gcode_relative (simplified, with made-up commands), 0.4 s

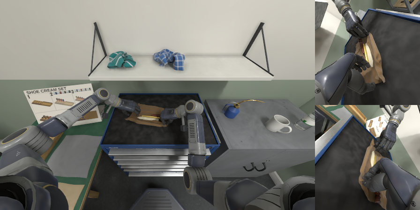R 503 -47 983, 16 7 -98, 24 97 10, 0, tips 15 38 125, 22 50 125, 4 50 126, -13 48 122, -28 50 110. L 566 171 993, 24 -6 -97, 2 100 -6, 47, tips 15 -16 125, 21 -78 126, 4 -78 125, -13 -77 122, -27 -80 109. Base. Head 0 46. Camera 115 1 1549, 70 0 -72, 0 -100 0

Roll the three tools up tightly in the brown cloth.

T1 G91 G1 X1.1 Y1.1 Z11.0 A-0.1 B0.1 C-0.5 S38.2
T1 M100 (thumb) -1.9 -30.0 3.2
T1 M100 (index) -0.2 26.9 0.8
T1 M100 (middle) -0.1 24.1 1.1
T1 M100 (ring) 0.1 19.8 -1.3
T1 M100 (little) 1.3 20.2 -1.1
T2 G91 G1 X25.8 Y8.1 Z7.7 A0.0 B0.0 C0.0 S46.5
